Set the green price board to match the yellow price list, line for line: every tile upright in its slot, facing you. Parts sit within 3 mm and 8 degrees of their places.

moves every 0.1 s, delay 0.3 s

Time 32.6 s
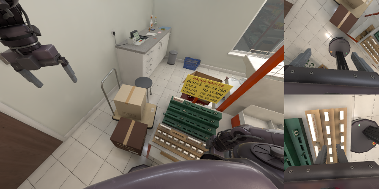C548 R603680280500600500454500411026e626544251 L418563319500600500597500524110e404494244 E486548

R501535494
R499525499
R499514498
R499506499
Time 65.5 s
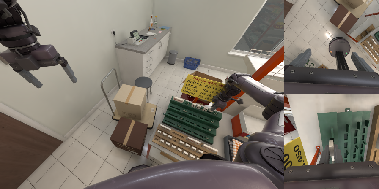C548 R636662353500600500455500411011e613566288 L417563318500600500597500524110e403494242 E486548

hold
hold
hold
R498498497
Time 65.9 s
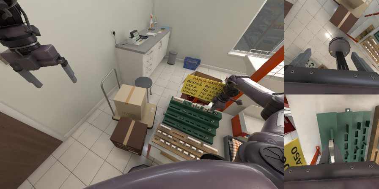C548 R636663354500600500455500411011e613567288 L417563318500600500597500524110e404494243 E486548

hold
hold
hold
hold
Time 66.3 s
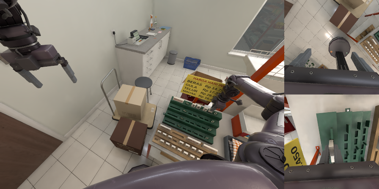C548 R636663353500600500455500411011e613566288 L417563318500600500597500524110e403494243 E486548

R498500499
R498501498
R499502498
R499503498
R499505498
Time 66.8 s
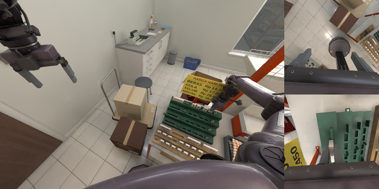C548 R636664353500600500455500411011e613567288 L417563318500600500597500524110e404494243 E486548

R499505498
R499505498
R499504498
R499504498
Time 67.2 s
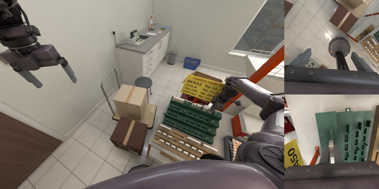C548 R636666353500600500455500411011e612568289 L417563318500600500597500524110e404494243 E486548

R499502499
hold
hold
R499499498500500500515
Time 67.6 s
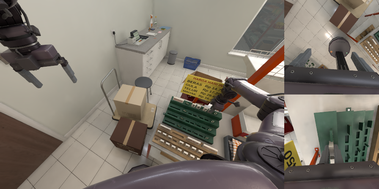C548 R636668353500600500455500411011e612569289 L417563318500600500597500524110e403494243 E486548

hold
hold
hold
hold
R498493498
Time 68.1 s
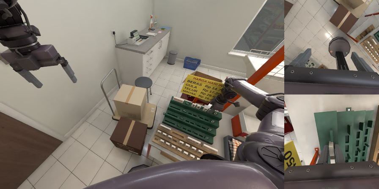C548 R636668353500600500455500411026e611569290 L417563318500600500597500524110e404494243 E486548

R498483498
R497470496
R494459492
R485470481
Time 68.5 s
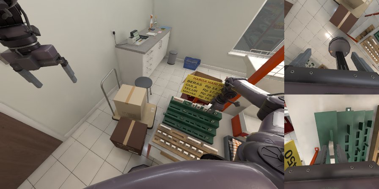C548 R636665353500600500455500411026e613567288 L417563318500600500597500524110e403494243 E486548

R475495468
R468514461
R466520460
R466520460
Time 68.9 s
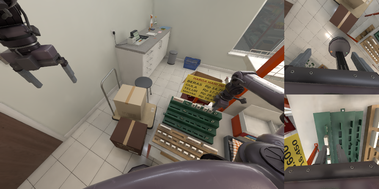C548 R628656344501600500455500411026e620560277 L417563318500600500597500524110e403494243 E486548

R466520460
R466520461
R467520461
R467520461
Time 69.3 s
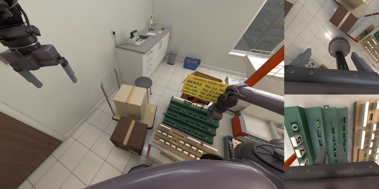C548 R615664329501600500455500411026e624555267 L417563319500600500597500524110e404494243 E486548

R468521461
R471527466
R478536473
R486539484
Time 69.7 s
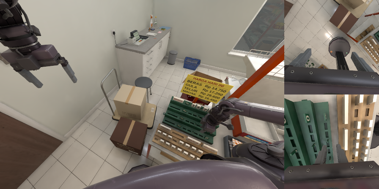C548 R601674312500600500455500411026e625552264 L418563319500600500597500524110e404494243 E486548

R495536494
R499527498
R500517499
R499508499
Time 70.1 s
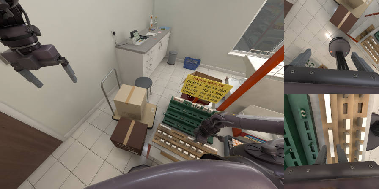C548 R595690305500600500455500411026e623560270 L418563319500600500597500524110e404494244 E486548

hold
hold
hold
hold
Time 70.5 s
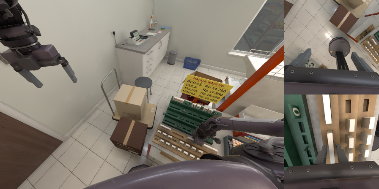C548 R595695305500600500455500411026e622563271 L418563319500600500597500524110e404494243 E486548

hold
R500499499
R500499500
hold
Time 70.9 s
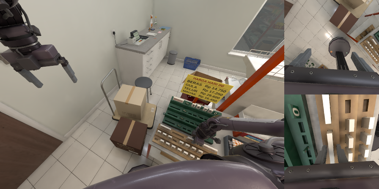C548 R595695305500600500455500411026e622563271 L418563319500600500597500524110e404494243 E486548

hold
R500500499500500500474
hold
hold
hold
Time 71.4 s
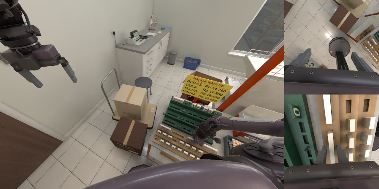C548 R595695305500600500455500411026e622564272 L418563319500600500597500524110e404494243 E486548

hold
hold
hold
R499493499
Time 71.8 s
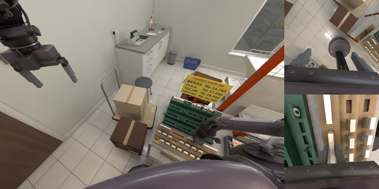C548 R595695305500600500455500411011e622564272 L418563319500600500597500524110e404494243 E486548

R499483498
R499469500
R498454503
R494452514501500501500
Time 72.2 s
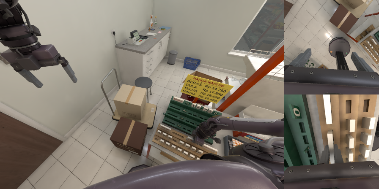C548 R595692305500600500455500411011e623561270 L418563319500600500597500524110e404494243 E486548

R489460529
R485471541500500501500
R483479548500500502500
R482483551501500502500
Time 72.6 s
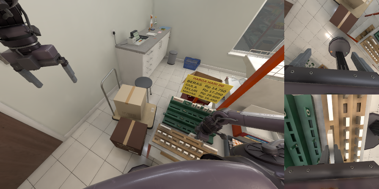C548 R593675310499600501455501411011e624554266 L418563319500600500597500524110e404494244 E486548

R482484550e488517531
R481484549501500501500e484514534
R481483550502500502500
R482485548
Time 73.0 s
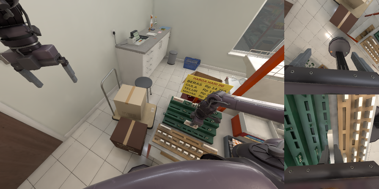C548 R586666331497600501454500411011e620561276 L418563319500600500597500524110e404494243 E486548

R482485550501500501500
R482494549501500501500
R483507545502500501500
R488520531502500501500
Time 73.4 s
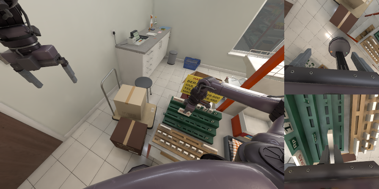C548 R578660353494600503454500411011e611567291 L418563318500600500597500524110e404494243 E486548

R495528512
R500527500
R501518497
R501509498
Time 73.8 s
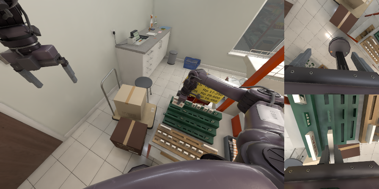C548 R573665370492600504454500411011e601572301 L418563318500600500597500524110e404494242 E486548

hold
hold
hold
hold
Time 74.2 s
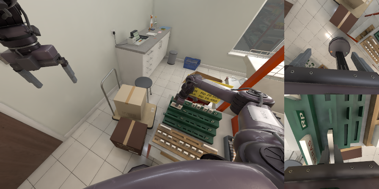C548 R573672370492600504454500411011e599575302 L418563318500600500597500524110e404494243 E486548

hold
hold
R499498497
hold
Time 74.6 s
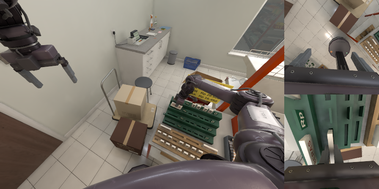C548 R573672370492600504455500411011e599575301 L418563318500600500597500524110e404494242 E486548

hold
hold
R499500498
R499502498
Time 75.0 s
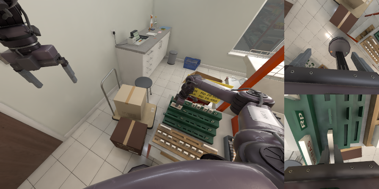C548 R573672370492600504454500411011e599575301 L418563318500600500597500524110e404494243 E486548

R499504498
R500504498
R501504498
R501503498
R500503498499500499500
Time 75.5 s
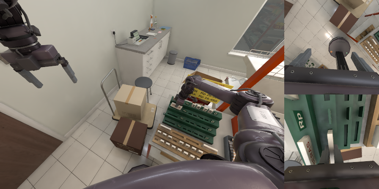C548 R573674370492600504455500411011e599575301 L418563318500600500597500524110e404494243 E486548

R499504498498500497500
R499504499497500494500
R498503499497500494500
R499502499498500496500
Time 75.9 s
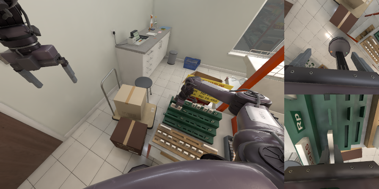C548 R573676370493600503455500411011e597576303 L418563318500600500597500524110e404494243 E486548

R499502499
R499502498
hold
hold
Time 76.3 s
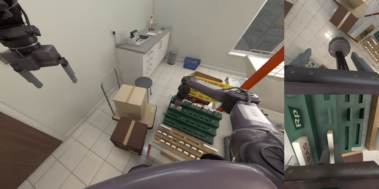C548 R573678370500600500455500411011e593577305 L418563318500600500597500524110e404494242 E486548

hold
R500498498500500500515
hold
hold
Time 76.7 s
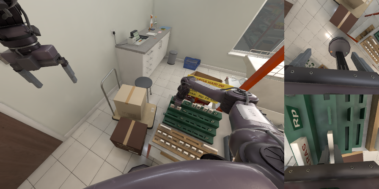C548 R572678370500600500455500411011e593578305 L418563318500600500597500524110e404494243 E486548

hold
hold
R499499499
R499498499
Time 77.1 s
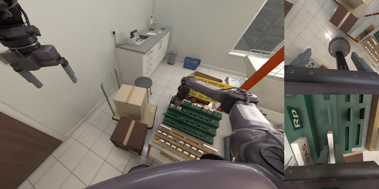C548 R573678370500600500455500411026e593578305 L418563318500600500597500524110e404494243 E486548

R499491499e499495503
R499482498e504490501
R499470493
R499462484
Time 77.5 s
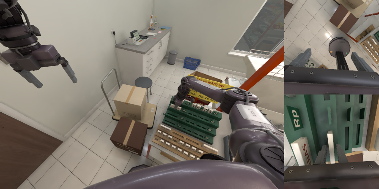C548 R573677370500600500455500411026e593576305 L418563318500600500597500524110e404494243 E486548

R499470470
R500487457
R500500450500500500500
R499506449
